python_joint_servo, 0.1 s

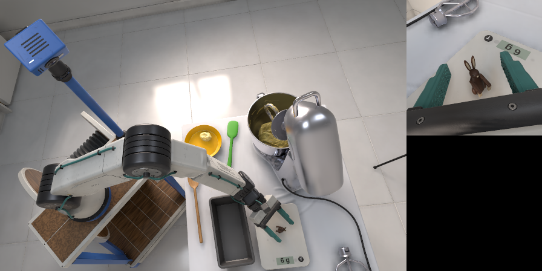R joints -43 53 103 59 -51 149, 866 348 62, 91 -7 -41, -2 -99 13, 69. Camera 828 171 1120, -37 24 -90, 76 64 -14
arm.servo_j([-0.742, 0.917, 1.800, 1.028, -0.887, 2.605])
arm.gripper.move(0.069)

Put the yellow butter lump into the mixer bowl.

arm.servo_j([-0.750, 0.901, 1.815, 1.036, -0.889, 2.602])
